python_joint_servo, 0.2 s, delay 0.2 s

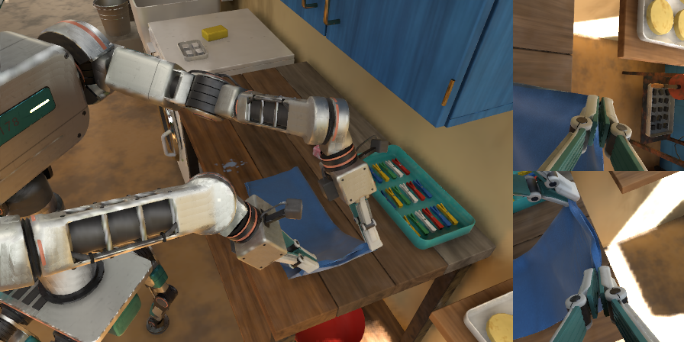R joints 113 9 -114 72 -98 47 -159, 762 34 174, 54 37 -76, 56 -83 -1, 3. L joints 87 4 -46 40 72 -95 94, 861 133 175, 51 -13 -85, 52 -74 43, 3. Torso joints 259. Camera 841 -386 792, -30 67 -68, 92 40 0
right.servo_j([1.976, 0.159, -1.997, 1.251, -1.704, 0.826, -2.776])
right.gripper.move(0.003)
left.servo_j([1.512, 0.061, -0.807, 0.697, 1.262, -1.650, 1.633])
left.gripper.move(0.003)
torso.move(0.259)

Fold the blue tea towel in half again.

right.servo_j([2.020, 0.147, -1.949, 1.207, -1.644, 0.880, -2.854])
right.gripper.move(0.000)
left.servo_j([1.529, 0.132, -0.805, 0.831, 1.306, -1.721, 1.703])
left.gripper.move(0.000)
